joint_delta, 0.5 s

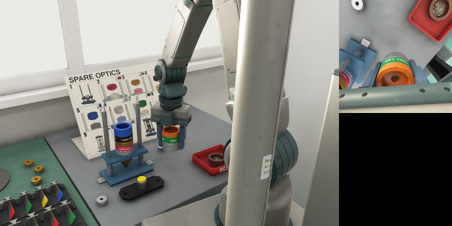R joints -19 10 -14 136 5 34 46, 391 33 113, 0 0 -100, -71 -71 0, 55. Torso joints 466. Camera -319 378 541, 83 -40 -39, -44 -90 -1

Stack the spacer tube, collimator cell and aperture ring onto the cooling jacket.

R400452553360467686681490
